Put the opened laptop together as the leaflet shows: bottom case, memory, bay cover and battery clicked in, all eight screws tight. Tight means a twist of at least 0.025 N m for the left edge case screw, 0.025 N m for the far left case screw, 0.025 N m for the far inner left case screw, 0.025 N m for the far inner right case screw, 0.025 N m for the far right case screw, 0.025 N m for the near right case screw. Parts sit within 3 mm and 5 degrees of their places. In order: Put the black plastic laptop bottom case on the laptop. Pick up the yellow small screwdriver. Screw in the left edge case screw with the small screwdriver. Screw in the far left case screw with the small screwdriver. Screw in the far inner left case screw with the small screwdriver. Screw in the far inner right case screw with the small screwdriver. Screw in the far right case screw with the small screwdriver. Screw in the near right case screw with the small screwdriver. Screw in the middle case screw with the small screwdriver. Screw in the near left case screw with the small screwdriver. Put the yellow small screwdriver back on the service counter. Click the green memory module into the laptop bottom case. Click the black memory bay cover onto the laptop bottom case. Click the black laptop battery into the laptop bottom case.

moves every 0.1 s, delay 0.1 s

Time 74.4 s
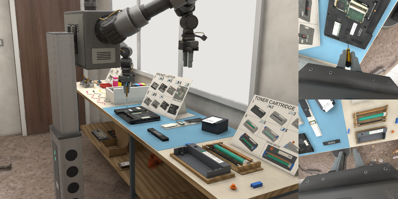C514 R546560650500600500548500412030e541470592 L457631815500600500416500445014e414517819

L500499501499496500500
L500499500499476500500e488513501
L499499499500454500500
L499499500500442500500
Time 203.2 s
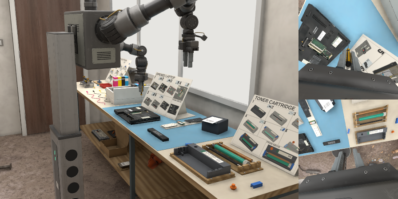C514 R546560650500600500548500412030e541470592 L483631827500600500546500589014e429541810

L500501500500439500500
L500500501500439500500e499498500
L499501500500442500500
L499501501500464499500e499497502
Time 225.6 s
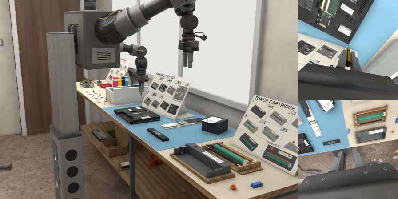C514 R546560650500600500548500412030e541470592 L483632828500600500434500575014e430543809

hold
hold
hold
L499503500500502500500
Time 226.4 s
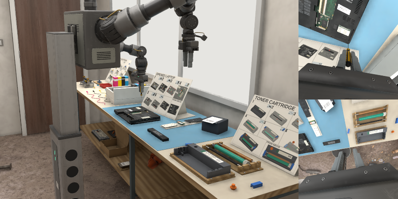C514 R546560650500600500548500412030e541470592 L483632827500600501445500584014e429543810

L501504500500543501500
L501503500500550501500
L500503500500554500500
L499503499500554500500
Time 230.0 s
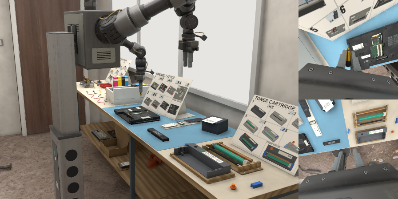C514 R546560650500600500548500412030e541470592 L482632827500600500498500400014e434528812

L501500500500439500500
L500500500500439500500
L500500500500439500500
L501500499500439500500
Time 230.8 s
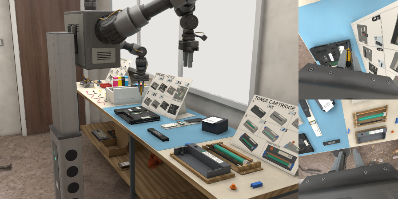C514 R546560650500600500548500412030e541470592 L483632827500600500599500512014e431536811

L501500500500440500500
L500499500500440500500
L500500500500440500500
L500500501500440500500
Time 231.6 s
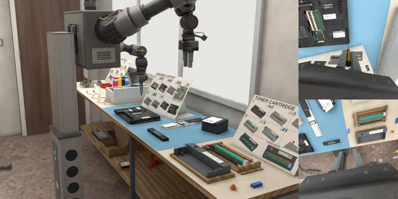C514 R546560650500600500548500412030e541470592 L483632828500600500475500597014e430543809

L500501500500463500500
L500503500500485500500
hold
hold
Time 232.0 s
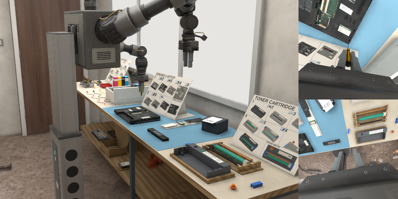C514 R546560650500600500548500412030e541470592 L483632828500600500436500577014e430543809

hold
hold
hold
hold
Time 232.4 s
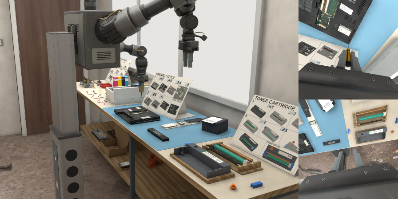C514 R546560650500600500548500412030e541470592 L483632828500600500436500577014e430543809

hold
L499503500500502500500
L499503500500507500500
L500503500500514500500
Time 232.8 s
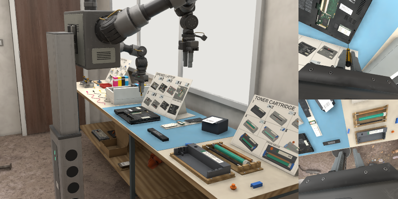C514 R546560650500600500548500412030e541470592 L483632828500600500437500578014e430543809

L500503500500524500500
L500504500500533500500
L499503499500543500500
L499503499500550500500
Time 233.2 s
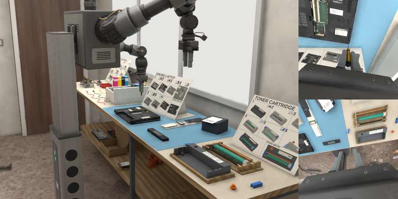C514 R546560650500600500548500412030e541470592 L483632827500600501469500595014e430542810

L499503499500553500500
L500503500499554501500
L500504499500555501500
L500503499500555501500
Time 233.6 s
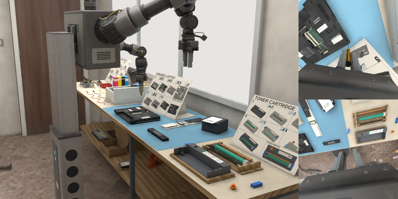C514 R546560650500600500548500412030e541470592 L483632827500600500540500592014e430540810

L499503499500555500500
L499503501499554500500
L500501501500485500500
hold
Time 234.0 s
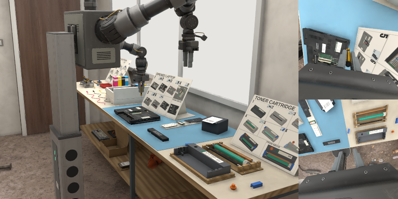C514 R546560650500600500548500412030e541470592 L483632827500600500589500546014e431537811

hold
hold
L500501500
hold
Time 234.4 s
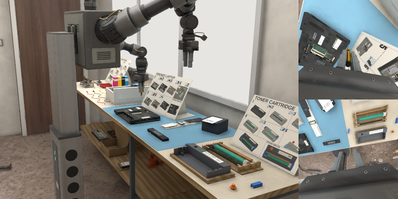C514 R546560650500600500548500412030e541470592 L483632827500600500568500573014e431538811

hold
L500502500
L500503500500502500500
L500503500500505500500
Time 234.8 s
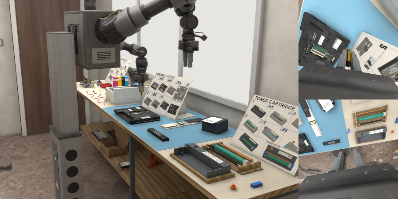C514 R546560650500600500548500412030e541470592 L483632827500600501568500573014e431538810

L500503500500509500500
L500503500500514500500
L500503500500519500500
L500503500500525500500
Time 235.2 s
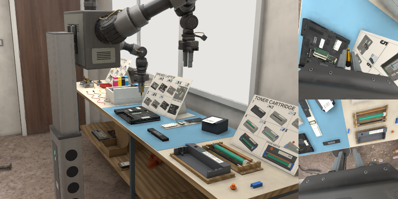C514 R546560650500600500548500412030e541470592 L483632827500600501578500562014e431538810

L499503500500526500500
L500501501500492500500
hold
hold
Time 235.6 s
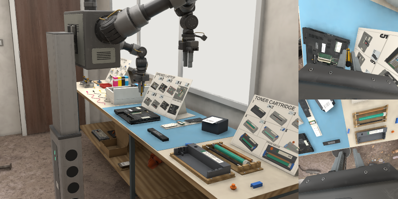C514 R546560650500600500548500412030e541470592 L483632827500600501583500555014e431537811

hold
hold
L501497498
L503493496500498500500
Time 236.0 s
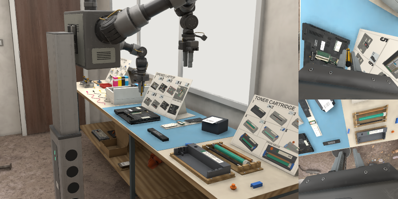C514 R546560650500600500548500412030e541470592 L483632827500600501582500558014e431538811

L506488490500495500500
L509485483499492500500
L513483474499488499500e505494500
L518484466499483500500e511491497
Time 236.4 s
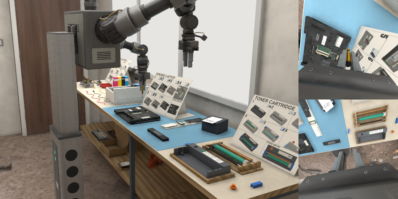C514 R546560650500600500548500412030e541470592 L486627822500600501577500564014e431536811

L521488457500479500500e519487495
L523492453500477500500e524487492
L525495451499475500500e529491488
L525498450499473500500e529495485
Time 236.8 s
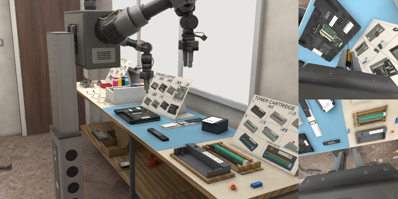C514 R546560650500600500548500412030e541470592 L495623805500600501554499584014e437532809

L525499450499472500500e532498482
L526500449500472500500e534499478
L525500450500473500500e534498476
L526500449500473500500e532498474
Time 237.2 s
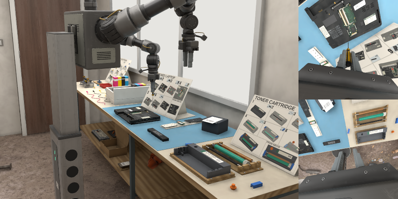C514 R546560650500600500548500412030e541470592 L505623784500600500519500598014e450531802

L525500450500473500500e533499471
L526499449500472500500e533498468
L525499450500472500500e531502466
L525500451499473500500e529506464
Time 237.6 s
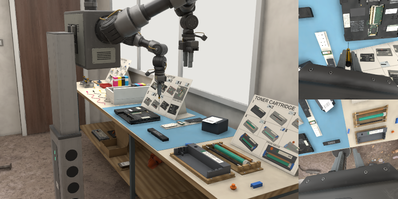C514 R546560650500600500548500412030e541470592 L515623764500600501480499598014e464530790

L524502453499475500500
L522504454500477499500
L519507458500481499500
L519510463500485500500
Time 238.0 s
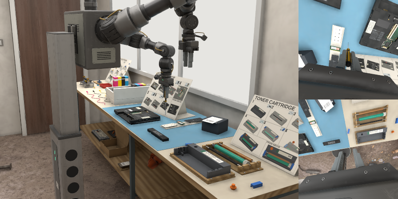C514 R546560650500600500548500412030e541470592 L525624745500600500449500586014e475533775

L516513469500490500500
L512515475500494499500
L509515482500497499500
L507513487
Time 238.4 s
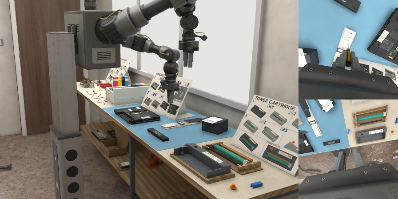C514 R546560650500600500548500412030e541470592 L531629733500600500438500578014e481538761

L505509492
L502505495
L501502498
L500501499
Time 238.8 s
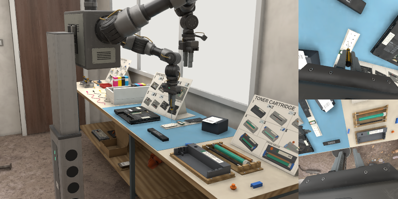C514 R546560650500600500548500412030e541470592 L533633730500600500437500578014e483541755

hold
hold
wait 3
L500502500
L500505500
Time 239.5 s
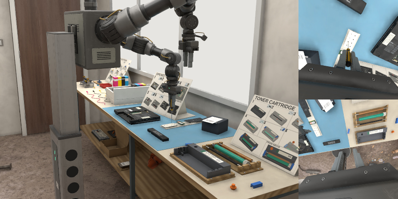C514 R546560650500600500548500412030e541470592 L533633730500600500437500578014e483541755

L500507500
L500506500
L500505500
L500504500
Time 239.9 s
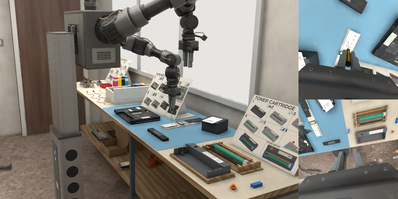C514 R546560650500600500548500412030e541470592 L533636730500600500437500578014e483542754

hold
hold
L500499500
L500496500
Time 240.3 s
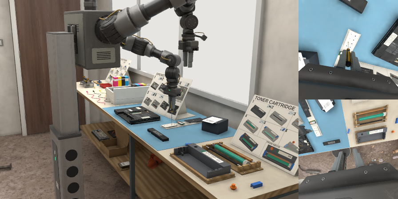C514 R546560650500600500548500412030e541470592 L533636730500600500437500578014e483543753

L500492500
L500490500
L500490500
L499491500
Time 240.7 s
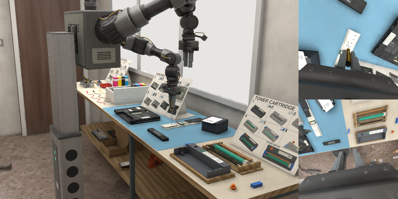C514 R546560650500600500548500412030e541470592 L533633730500600500437500578014e483541754

hold
L500498500
hold
hold
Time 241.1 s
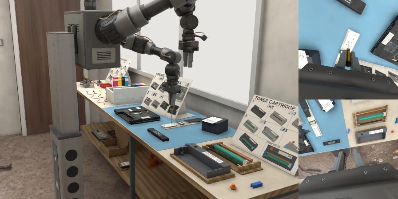C514 R546560650500600500548500412030e541470592 L533631730500600500437500578014e483540755

hold
L499496502
L497493505
L494489511
L491487518
